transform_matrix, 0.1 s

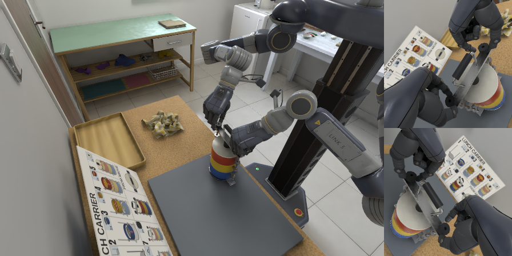R 424 -107 208, 0 0 -100, 92 39 0, 16, tips 14 24 124, 16 68 125, 6 44 74, -10 42 64, -22 40 58. L 433 33 206, 0 0 -100, -85 52 0, 11, tips 16 -26 124, 16 -59 126, 6 -45 63, -10 -43 56, -22 -42 51. Base. Camera 782 318 707, -37 -62 -69, -87 49 2
right matrix: -0.386 0.923 -0.003 0.424 0.923 0.386 -0.003 -0.107 -0.002 -0.004 -1.000 0.208; gripper: 0.016; thumb: 0.014 0.024 0.124; index: 0.016 0.068 0.125; middle: 0.006 0.044 0.074; ring: -0.010 0.042 0.064; little: -0.022 0.040 0.058
left matrix: -0.524 -0.852 0.001 0.433 -0.852 0.524 0.002 0.033 -0.002 0.001 -1.000 0.206; gripper: 0.011; thumb: 0.016 -0.026 0.124; index: 0.016 -0.059 0.126; middle: 0.006 -0.045 0.063; ring: -0.010 -0.043 0.056; little: -0.022 -0.042 0.051
base: 0.000 0.000 0.000

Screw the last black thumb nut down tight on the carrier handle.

right matrix: -0.386 0.923 -0.003 0.423 0.923 0.386 -0.003 -0.106 -0.002 -0.004 -1.000 0.208; gripper: 0.014; thumb: 0.016 0.026 0.124; index: 0.015 0.068 0.125; ring: -0.010 0.041 0.065; little: -0.022 0.039 0.059
left matrix: -0.525 -0.851 0.000 0.433 -0.851 0.525 0.002 0.033 -0.002 0.001 -1.000 0.206; gripper: 0.000; thumb: 0.016 -0.036 0.122; index: 0.018 -0.050 0.123; little: -0.021 -0.041 0.051
